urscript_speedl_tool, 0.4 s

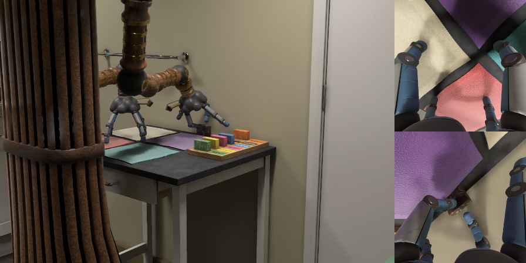R 24 445 2361, 36 83 42, 53 -56 64, 31, tips 0 -26 178, 142 0 161, 0 25 178, -143 0 161. L -316 484 2271, 0 100 0, 76 0 -65, 195, tips 0 110 179, 110 0 179, 0 -110 179, -110 0 179. Base. Camera 1327, 0 20 98, 100 0 0

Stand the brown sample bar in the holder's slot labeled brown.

speedl(in_tool([0.002, -0.010, 0.024, -0.03, 0.00, 0.01]), a=5) # right
rq_move(212) # right
set_thumb([0.000, 0.000, 0.000]) # right
set_index([-0.002, 0.000, 0.002]) # right
set_middle([0.000, 0.000, 0.000]) # right
set_ring([0.000, 0.000, 0.001]) # right
speedl(in_tool([0.000, 0.000, 0.000, 0.00, 0.00, 0.00]), a=5) # left
rq_move(0) # left
set_thumb([0.000, 0.000, 0.000]) # left
set_index([0.000, 0.000, 0.000]) # left
set_middle([0.000, 0.000, 0.000]) # left
set_ring([0.000, 0.000, 0.000]) # left
set_base([0.000, 0.000, 0.000])
